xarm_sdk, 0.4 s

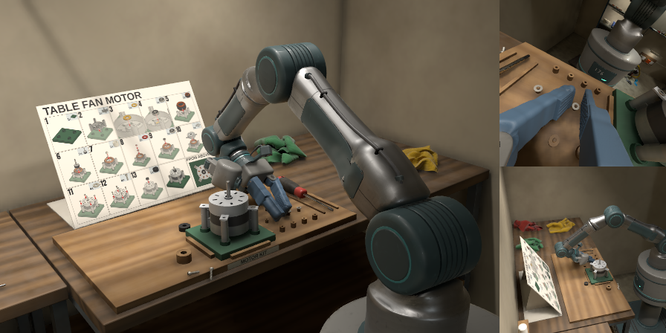R 489 -76 35, -85 -8 -52, -18 97 14, 14. Base. Camera -441 611 579, 78 -51 -35, -56 -83 -2
arm.set_servo_cartesian([489.1, -75.9, 35.1, 165.0, -57.3, -157.0])
arm.set_gripper_position(137)
base.move(0.0, 0.0, 0.0)

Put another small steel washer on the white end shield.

arm.set_servo_cartesian([489.2, -78.3, 34.9, 165.8, -57.2, -157.7])
arm.set_gripper_position(92)
base.move(-0.1, -0.1, 0.0)
